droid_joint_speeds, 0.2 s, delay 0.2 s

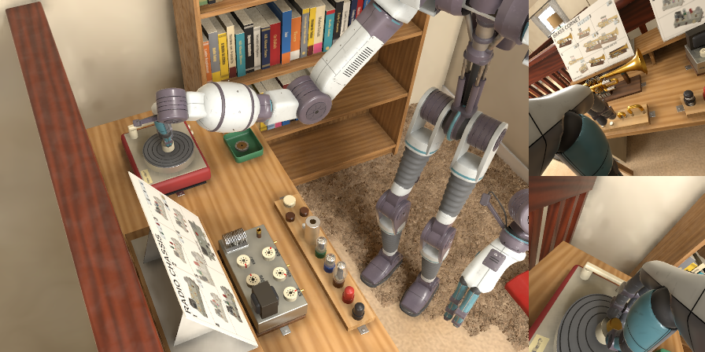R joints 41 15 16 76 -38 -114 83, 642 -608 143, 0 -1 -100, -51 -86 1, 15, tips 21 38 153, 34 74 155, 9 72 155. L joints 61 78 -71 125 43 -58 58, 555 356 213, 0 0 -100, -100 0 0, 119, tips 21 14 152, 30 -130 154, 6 -130 154. Torso joints 569. Base. Camera 1369 478 1404, -48 -45 -75, -68 73 0

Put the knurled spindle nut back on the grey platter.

[-0.35, 0.13, -0.11, 0.50, 0.46, 0.44, -0.88, 0.84, 0.004, -0.008, 0.001, -0.001, 0.008, 0.002, 0.000, 0.012, 0.001, 0.00, 0.01, 0.00, -0.01, 0.00, 0.01, -0.01, 0.00, 0.000, 0.000, 0.000, 0.000, 0.000, 0.000, 0.000, 0.000, 0.000, 0.000, 0.000, 0.000, 0.00]
